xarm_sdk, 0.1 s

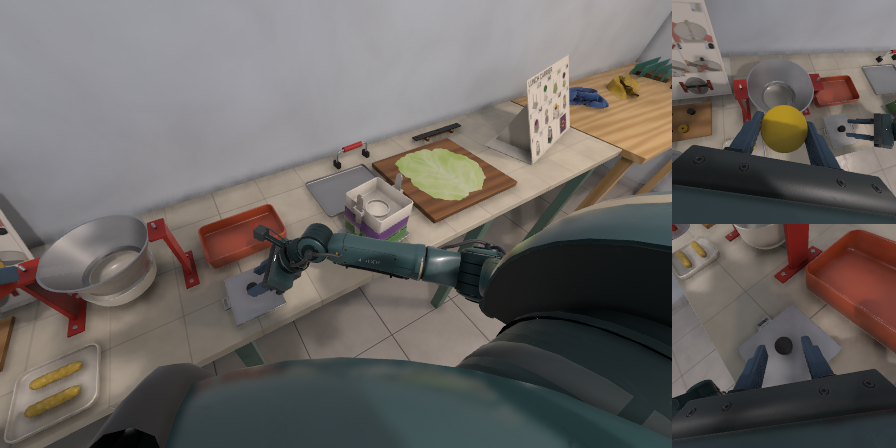R 491 -42 48, 36 61 -71, 86 -51 -1, 48. L 493 276 305, 66 -26 -71, -37 -93 0, 56. Base. Head -29 47. Camera 99 -39 613, 60 -33 -73, -48 -87 0
right.set_servo_cartesian([490.5, -42.5, 48.4, -179.5, -45.0, 58.8])
right.set_gripper_position(368)
left.set_servo_cartesian([492.7, 275.5, 304.7, -179.9, -45.1, -21.9])
left.set_gripper_position(433)
base.move(0.0, 0.0, 0.0)
head.move(-29.0, 46.9)

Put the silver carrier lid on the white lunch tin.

right.set_servo_cartesian([494.6, -33.6, 28.9, -179.6, -45.0, 58.8])
left.set_servo_cartesian([492.4, 275.3, 305.2, -179.9, -45.1, -21.9])
left.set_gripper_position(420)
base.move(0.2, 0.3, 0.0)
